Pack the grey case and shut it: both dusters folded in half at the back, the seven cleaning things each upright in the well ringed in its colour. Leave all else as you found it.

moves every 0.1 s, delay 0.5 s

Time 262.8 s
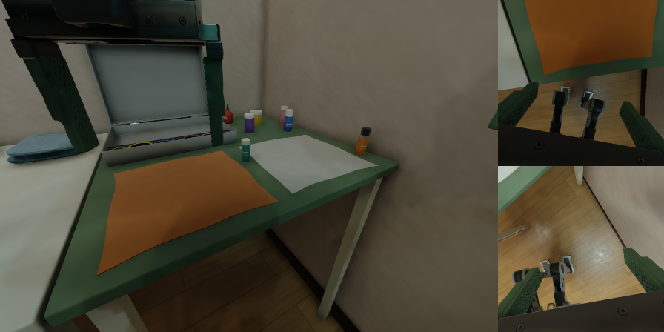C528 R581514296500600499599500512110e621485235 L477515291501600500599499513110e417497260 E493528

hold
R500498500 L500499500
R500495499e500494498 L500495499e500494498
R500490499e499488497 L500490499e501488496
R500485499e499483497 L500485499e501484495
R500482499e499479496 L500481499e502481495
R500478499501500500500e498475495 L501477499501500500500e503478495
R500473499e496473496 L501473499e504476494
R500473499e496474497 L500474499e504476494
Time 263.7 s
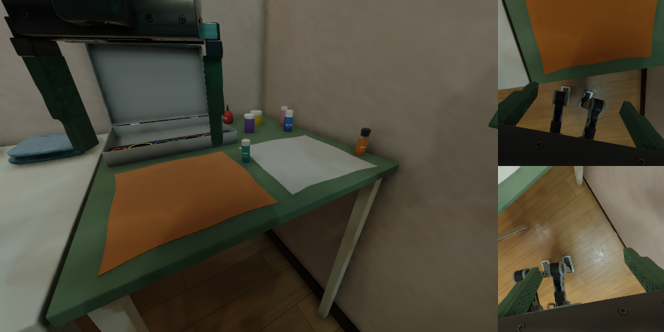C528 R581514297500600499599500512110e620486235 L477515291501600500599499513110e417497260 E493528

R500476500e497475497 L500476500e503478495
R500478500e498475497 L500478500e503478495
R500480500e498476497 L500479500e502478495
R500480500e498476497 L500480500e502479496
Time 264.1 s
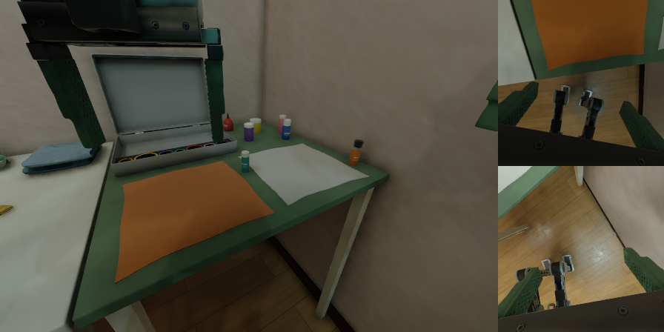C528 R581514300500600500599500512110e619486237 L477516294501600500599499513110e417498261 E493528

R500478501e498476497 L500479501e503478496
R500479500e498477498 L500480500e502479496
R500480500e498478498 L500479500e502479496
R500481501e498478498 L500480501e502479496
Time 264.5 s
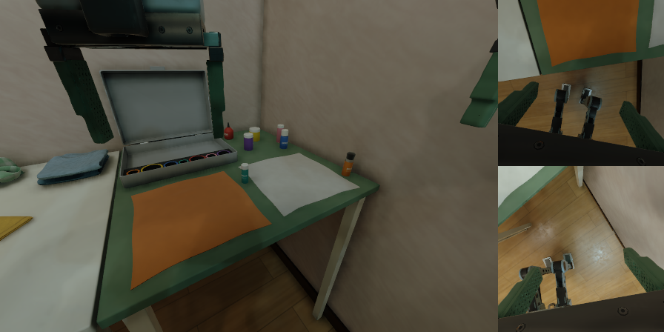C528 R580514303500600500599500512110e617486239 L476516297501600500599499513110e418499263 E493528

R500479501e498477498 L500480501e503479496
R500480500e498478498 L500480500e502479496
R500479500e498478498 L500479500e502479496
R500480500e498479499 L500480501e502480496
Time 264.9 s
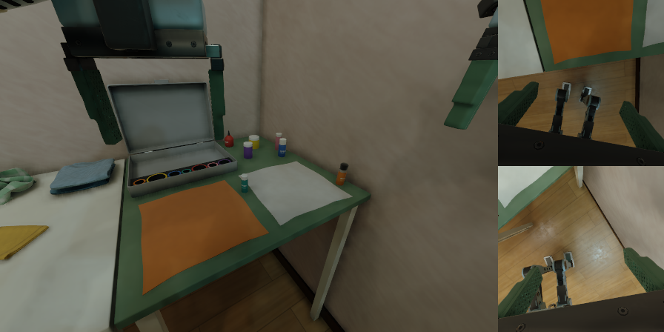C528 R580516307500600500599500512110e616486242 L476518301501600500599499513110e419501265 E493528

R500479501e497479499 L500479501e503479496
R500481501e498480499 L500481500e502480496
R500482500e498480499 L500482500e502481497
R500480500e498480499 L500480501e503480497
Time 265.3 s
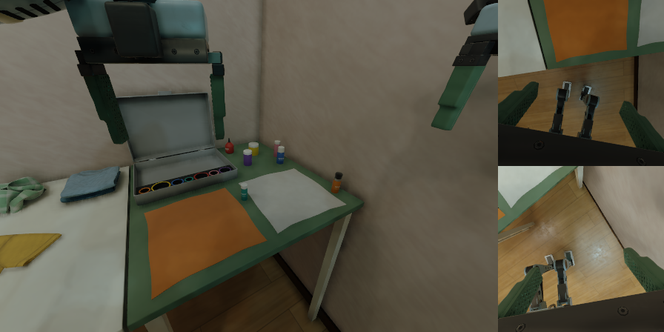C528 R579517311500600500599500512110e614487245 L475519305501600500599499513110e420502266 E493528

R500479500e498480500 L500479501e503479496
R500480500e498480500 L500480500e502480497
R500480501e497480500 L500480500e503480497
R500481501e498481500 L500481501e502480497
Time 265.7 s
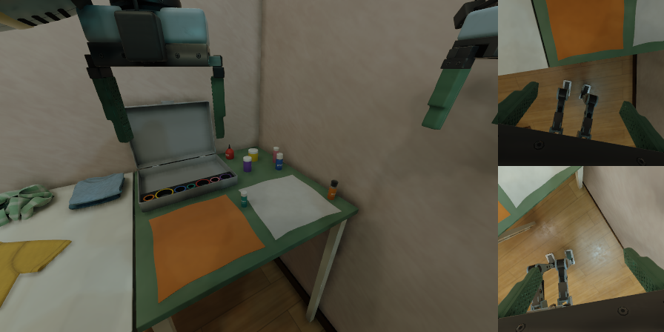C528 R579518314500600500599500512110e613487247 L475520308501600500599499513110e420502267 E493528

R500482500e499481500 L500482501e502480497
R500485500499500500500e500482500 L500484501e500481498
R500489501e500485501 L500489500e499486499
R500494501e500492501 L499494501499500500500e500492499
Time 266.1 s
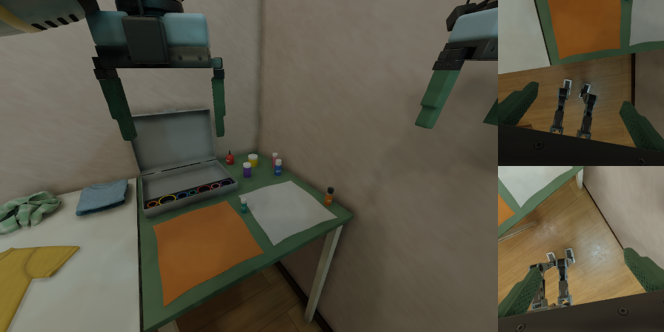C528 R579518316500600500599500512110e612487249 L475520310501600500599499513110e421503268 E493528

R500498501
hold
hold
hold
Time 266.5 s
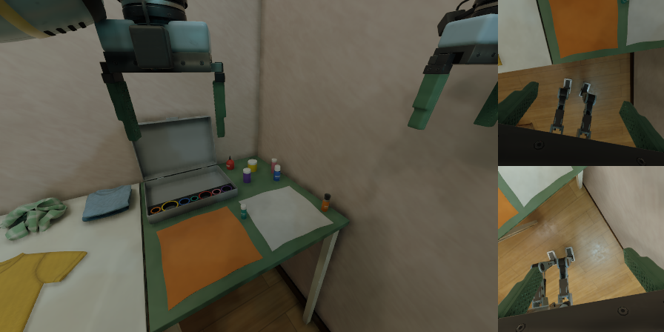C528 R578520319500600499599500512110e611488252 L475522313501600500599499513110e422503270 E493528

hold
hold
B503505500
B508512500
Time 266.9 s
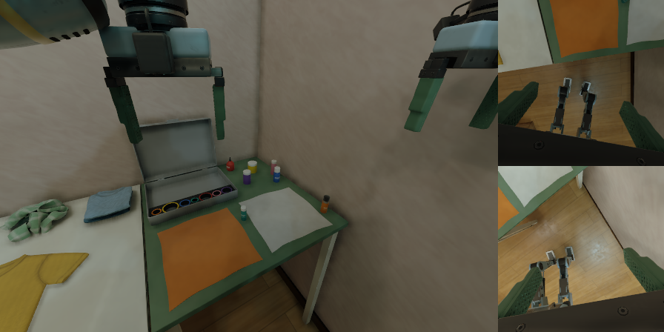C528 R578521319500600499599500512110e611487252 L474522313501600499599499513110e422502270 E493528

B513520500
B517526500
B520530500
B521532500
B521531500
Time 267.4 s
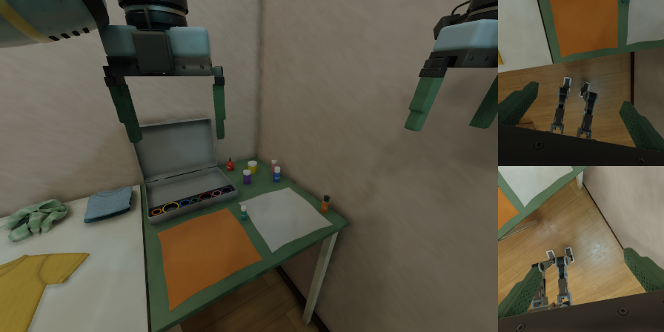C528 R578520319500600500599500512110e610487253 L474522313501600499599500513110e421502270 E493528

B519527500
B515522500
B510516500
B505508499
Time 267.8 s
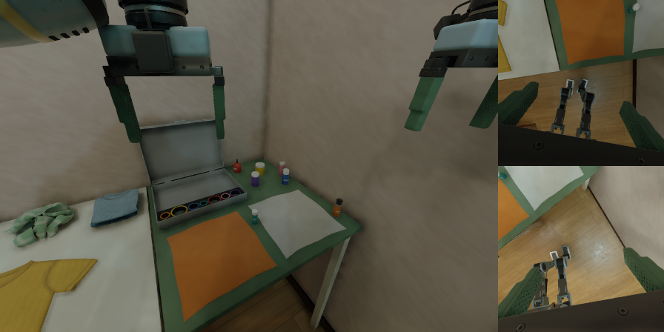C528 R578520319500600500599500512110e611487252 L474522313501600499599499513110e422502270 E493528

hold
R503500499
hold
hold
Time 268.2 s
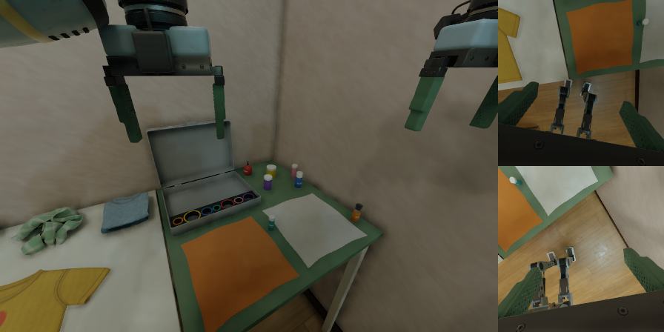C528 R578520319501600499599499512110e611487252 L474522313501600499599499513110e422502269 E493528

hold
hold
hold
hold
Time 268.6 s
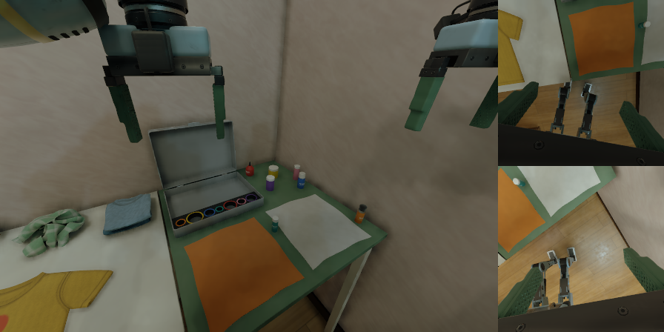C528 R578520319500600499599500512110e611487252 L474522313501600499599499513110e422502270 E493528

R501500500
R504500499
R507500497
R511500496501501500500e506500492
R514500495e507500489
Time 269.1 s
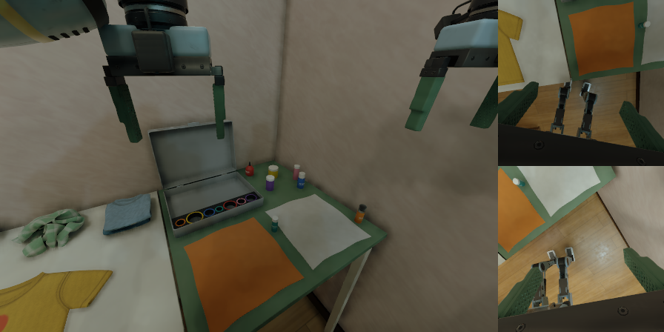C528 R578520319500600499599500512110e611487252 L474522313501600499599499513110e422502270 E493528

R517501493501501500500e509501487
R521502492501501501500e512503485
R524503491501501501500e513504483
R525505489501501501500e515505482
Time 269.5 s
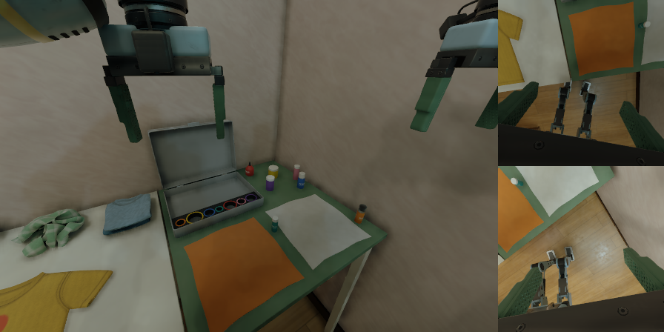C528 R581520318500600500599500512110e612488252 L474522313501600499599499513110e422502270 E493528

R526506487501500501500e516507480
R528508486501500502500e517509479
R528511485501500502500e518511478
R527514484501499503500e519513478
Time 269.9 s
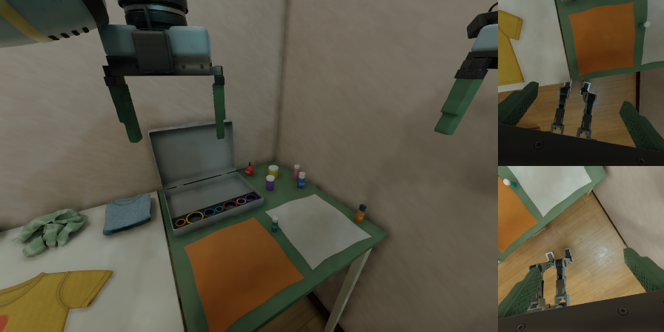C528 R589521315499600502599500510110e616488246 L474522313501600499599499513110e422502270 E493528

R526518483501498504500e519516478
R524521483500497504500e519519479
R520524484500496504500e519521481
R516527484500495505500e518523482
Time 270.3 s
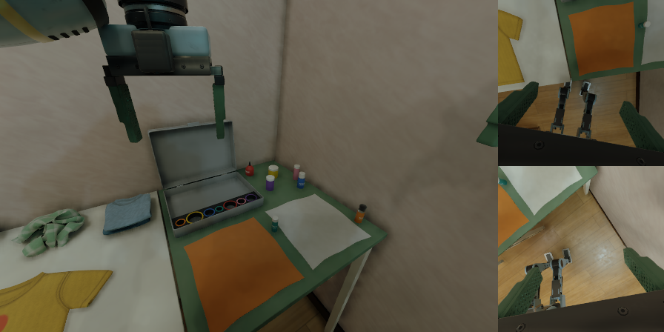C528 R601524310497600503600503510110e623491238 L474522313501600499599499513110e422502270 E493528

R512530485500494506500e517526484
R508533487500492507500e517529487
R503534489500490507500e516531491
R498536490500488506500
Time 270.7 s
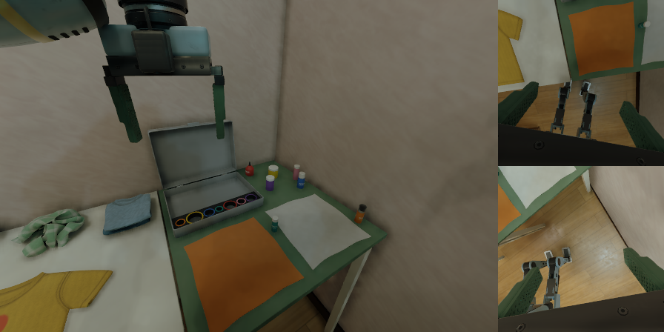C528 R612532302491599505599509513110e632499228 L474522313501600499599499513110e422502270 E493528

R493538492500485505500
R488537494501483504500e511533503
R483537496501481503500e510536509
R479536498501479503500e508536513
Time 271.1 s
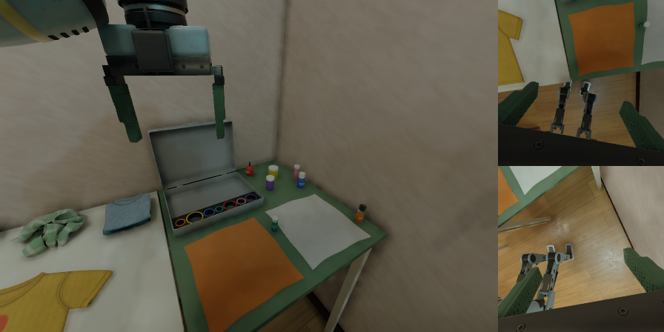C528 R617546296480598504595518523110e639510221 L474522313501600499599499513110e422502270 E493528

R475533499502477502500e505533518
R471529500503476501500e503531520
R467526501504475501500e501527523
R466522501504474500500e498522525
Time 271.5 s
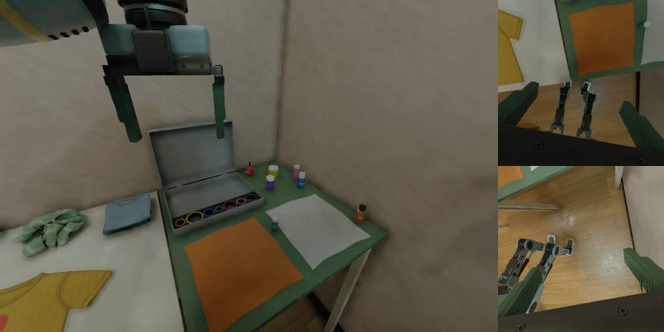C528 R613562292473596499586525545110e645525220 L474522313501600499599499513110e422502270 E493528

R465518501505473499500e496519527
R465516501506474498500e494515528 Le500500500
R466513500506474498500e494511528
R466510499507472497500e492505530
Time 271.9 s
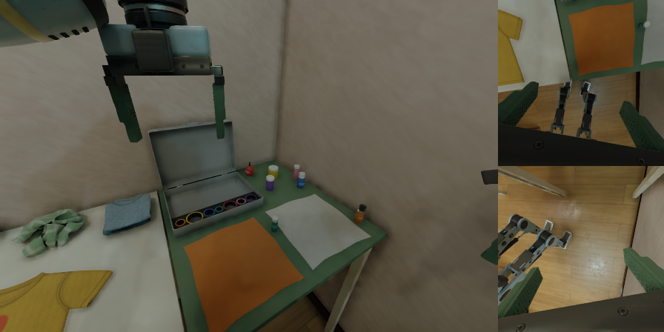C528 R601576292471595492564525573110e648539227 L474522313501600499599499513110e422502270 E493528

R470508498506474496500e490501529
R474506498506476495500e491500526
R476505497506477495500e488498526
R478503497506478495500e490496523
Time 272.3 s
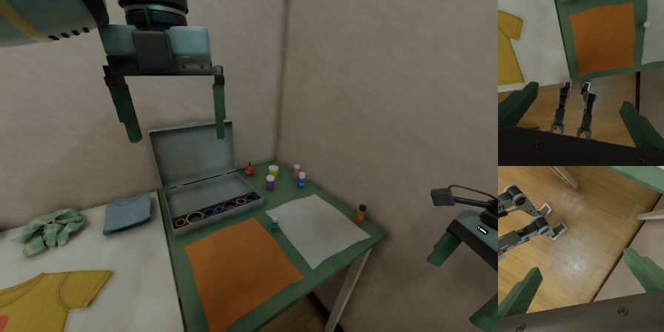C528 R587584292476597489532518593110e646548238 L474522313501600499599499513110e422502270 E493528

R481502497506479494500e490492521
R484502497506481494500e491491518
R487501497505483494500e490491517
R490501497504484494500e491490515
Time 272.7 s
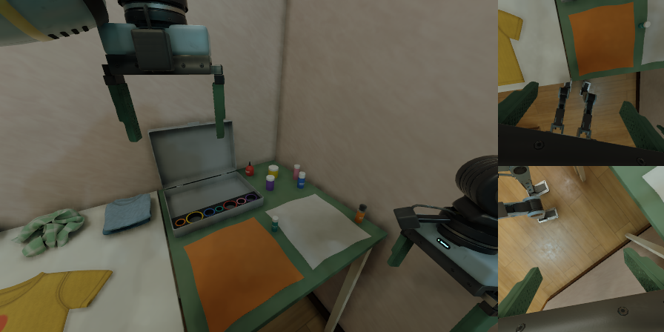C528 R574587291487599491494508599110e642549250 L474522313501600499599499513110e422502269 E493528

R492500498504486495500e492490512
R493500498504488496500e493492510
R494500498503490496500e492491508
R496500498502492496500e494491507
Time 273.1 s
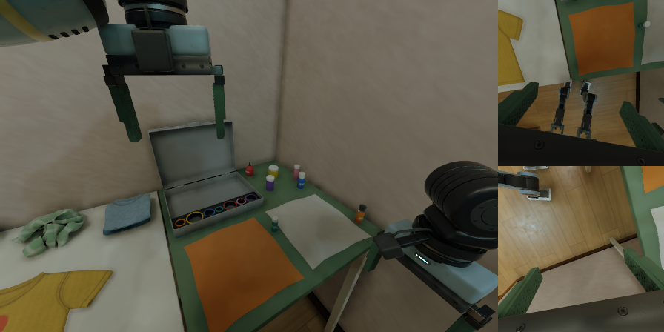C528 R566589290497600497464501593110e637546260 L474522313501600499599499513110e422502270 E493528

R497500499502493497500e495493505
R499500499502495498500
R499500500501497499500
hold
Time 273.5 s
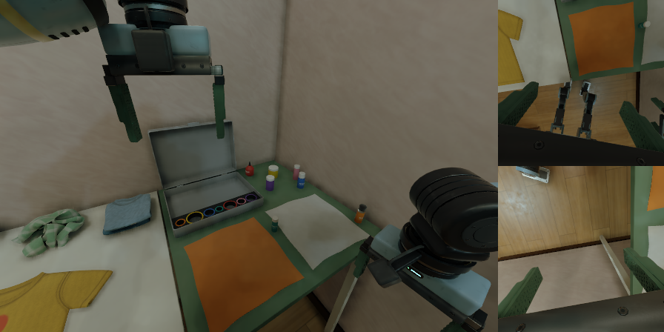C528 R562589289504600503446500584110e634542265 L474522313501600499599499513110e422502270 E493528

R500500500
hold
hold
R498500504500500500497 L502506502500502500497
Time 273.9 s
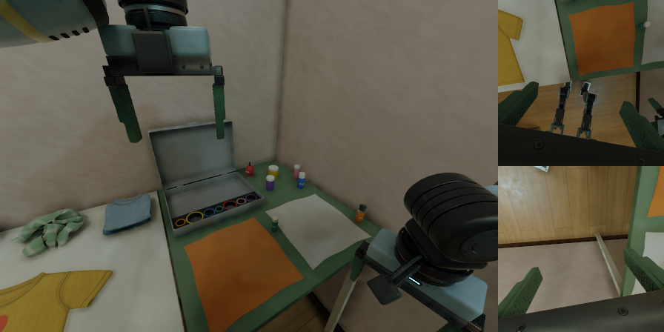C528 R562589288508599507438500579110e632539268 L474522313501600499599499513110e422502270 E493528

R496501510500500500489 L504514504500505500489
R492502520 L507526508501510499500
R488502528500500500490 L509536511501514499490
R486503533 L511543513501517499500
R485503536500500500490e480497520 L513548513502518499490e497525512
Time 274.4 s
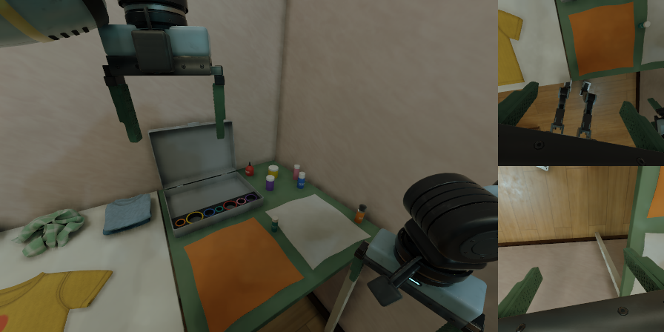C528 R561589288508599507438500578110e631539268 L474522313501600499599499513110e422502270 E493528

R485503536 L513548513502518498500e498524511
R485502536501500500490 L513548514502519498490e501525511
R484503536 L513548514502519499500e502526510
R484503537500500500491 L514548514502518499491e505526510
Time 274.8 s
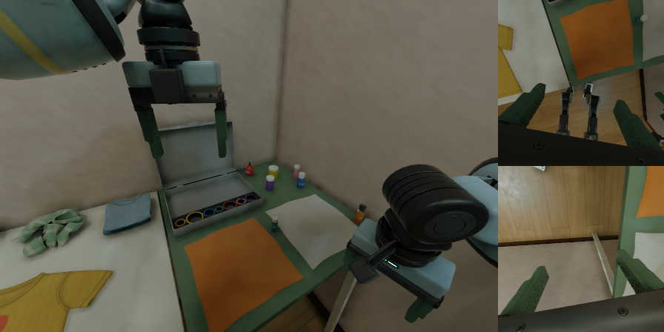C528 R558589296508599507438500578089e627540273 L477532316502600500600498499089e421508273 E493528

R485503537 L514548514502518499500
R485503536501500500490 L513548514503519499490
R485502536501500500500 L513547514503519499500
R485503536500500500492e486502507 L513547514503518500492e510524506
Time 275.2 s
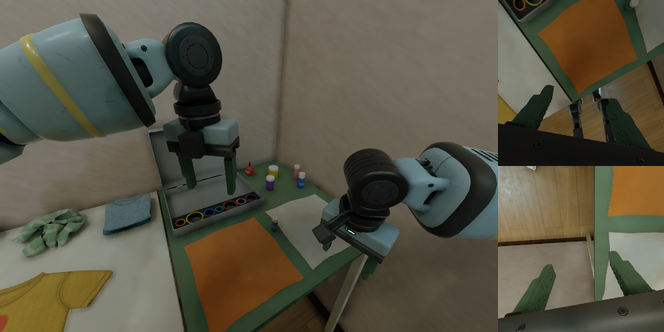C528 R552591312508599506438500578069e619539281 L483553322504600502596497471069e421519278 E493528

R485503534e474499512 L513545513503517500500e511523505
R487502530501500499497 L511539512503515499497e511521505
R490501522 L508528508502511499500
R494501514 L504518505501506500500
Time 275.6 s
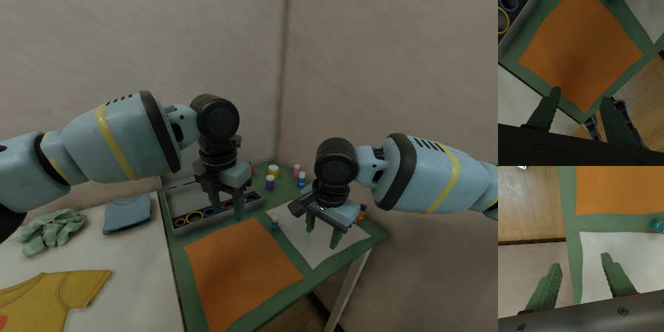C528 R545592328509599506438500578050e608539289 L489574328506600504584497445050e423531282 E493528

L503507502501503500500
hold
R500500500 L500500500
hold
